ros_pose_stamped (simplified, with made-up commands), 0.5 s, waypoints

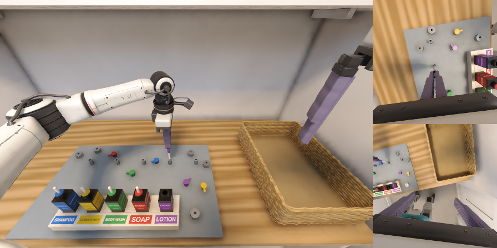R 405 -173 392, 0 0 -100, 0 -100 0, 128. L 523 244 137, 0 1 -100, -94 -34 0, 5. Base. Head 20 37. Camera 152 30 562, 75 27 -60, 34 -94 0
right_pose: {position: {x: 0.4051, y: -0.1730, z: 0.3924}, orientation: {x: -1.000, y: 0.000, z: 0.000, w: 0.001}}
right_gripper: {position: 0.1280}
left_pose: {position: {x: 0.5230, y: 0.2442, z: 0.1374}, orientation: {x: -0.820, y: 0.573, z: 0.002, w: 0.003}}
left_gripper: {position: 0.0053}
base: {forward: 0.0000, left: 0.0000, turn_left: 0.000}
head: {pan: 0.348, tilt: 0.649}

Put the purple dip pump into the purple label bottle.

right_pose: {position: {x: 0.4049, y: -0.1730, z: 0.3925}, orientation: {x: -1.000, y: 0.000, z: 0.000, w: 0.001}}
left_pose: {position: {x: 0.4498, y: 0.2136, z: 0.2173}, orientation: {x: -0.820, y: 0.573, z: 0.003, w: 0.002}}
left_gripper: {position: 0.0003}
